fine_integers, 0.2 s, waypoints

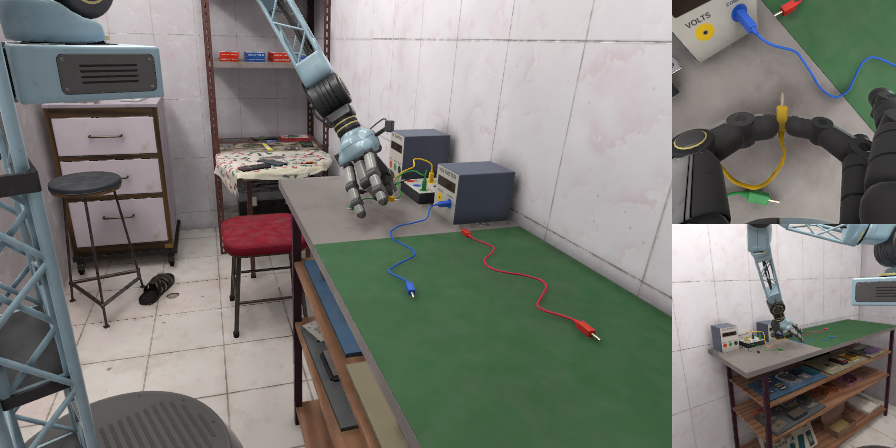R 638 -196 902, 16 -61 -78, -91 -40 13, 5, tips 0 -17 157, 30 98 175, 0 11 160, -30 97 175. Camera -100 -922 1242, 58 72 -37, 78 -62 2
63825,-19591,90245,22027,-13736,6644,523,0,-1739,15668,3034,9821,17524,0,1114,15982,-3034,9676,17540

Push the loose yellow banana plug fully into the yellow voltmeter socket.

64902,-20083,90635,23003,-12505,7178,0,0,-1219,15431,3034,9747,17562,0,215,15520,-3034,9416,17589
